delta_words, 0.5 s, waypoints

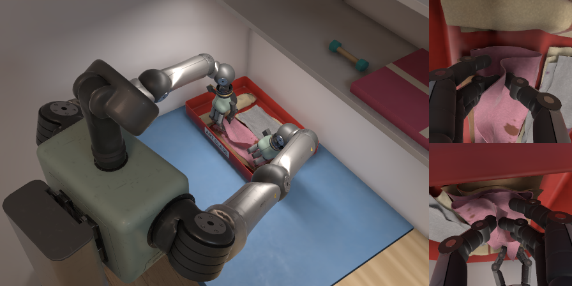R 168 1301 1179, -30 85 44, -84 -2 -55, 0, tips 0 -13 146, 23 19 146, 0 5 142, -23 20 147. L 50 1301 1342, 5 100 3, 80 -6 59, 0, tips 0 11 146, 23 -20 147, 0 -6 140, -23 -20 147. Base. Camera 1349, 0 73 69, 100 -1 0

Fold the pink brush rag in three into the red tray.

R right 0t500504499i500500500m500493497r500500500 L away 1 open 11t500497498i500500500m500485507r500500500 B500500500
